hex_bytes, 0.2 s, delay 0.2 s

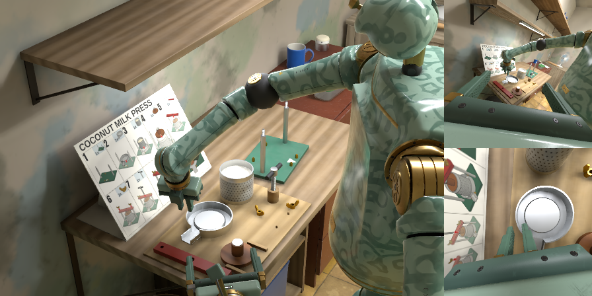R -121 1103 1418, 9 94 32, 96 0 -28, 18. L -15 833 905, -11 7 99, 99 -5 12, 110. Base. Camera 1175, -1 54 84, 100 2 0

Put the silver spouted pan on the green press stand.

8037FD8D4806802805D6D800800800800800800000800800800
